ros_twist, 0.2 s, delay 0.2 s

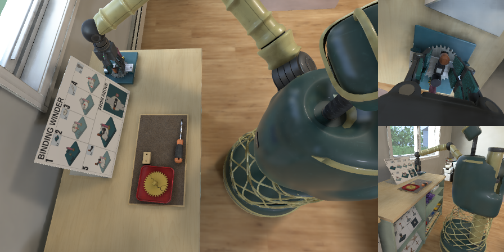R 832 -379 813, 0 -1 -100, 100 -3 0, 50. Base. Camera 395 270 1668, 8 -37 -93, -100 -2 -8

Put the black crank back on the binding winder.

twist: {linear: {x: -0.002, y: 0.000, z: 0.064}, angular: {x: 0.00, y: 0.00, z: 0.00}}
gripper: {position: 0.050}
cmd_vel: {linear: {x: 0.000, y: 0.000}, angular: {z: 0.00}}
